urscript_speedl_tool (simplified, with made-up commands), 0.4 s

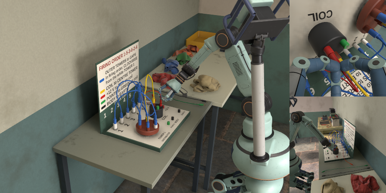R 104 921 1709, -66 70 -28, -59 -71 -38, 0, tips 0 -4 128, 6 8 131, -9 1 129. Base. Camera 1048, 0 47 89, 100 0 0

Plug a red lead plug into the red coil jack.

speedl(in_tool([0.000, 0.014, -0.014, 0.00, 0.00, 0.00]), a=5)
rq_move(255)
set_thumb([0.000, -0.011, 0.008])
set_index([0.013, 0.007, 0.011])
set_middle([-0.014, 0.009, 0.013])
set_base([0.000, 0.000, 0.000])
